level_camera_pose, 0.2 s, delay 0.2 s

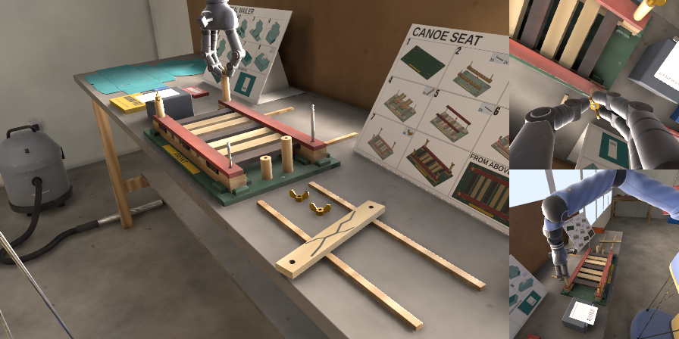R -108 281 1239, -1 100 -1, -82 0 57, 9, tips 0 -19 175, 15 5 174, -15 20 179. Base. Camera 1244, -3 43 90, 100 8 0
R473570560499600499418500557009t500500500i500500500m500500500 B500500500

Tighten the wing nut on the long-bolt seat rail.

R473566561500600499417500556038t500488501i500527504m500509499
